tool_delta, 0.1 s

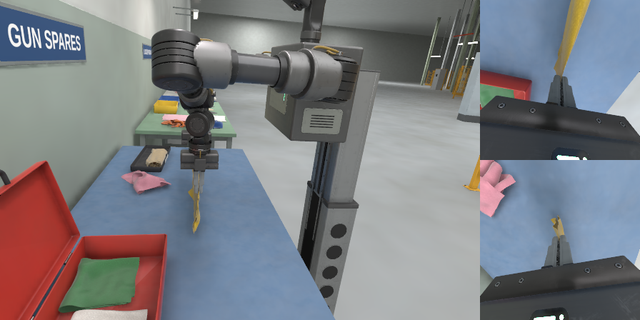R -145 383 1087, 0 100 0, 98 0 19, 2. L -101 383 839, 0 100 0, 98 0 18, 2. Base. Camera 1351, 2 32 95, 100 -7 0

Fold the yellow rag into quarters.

R500501503500500500498 L500502502500500500498 B500500500
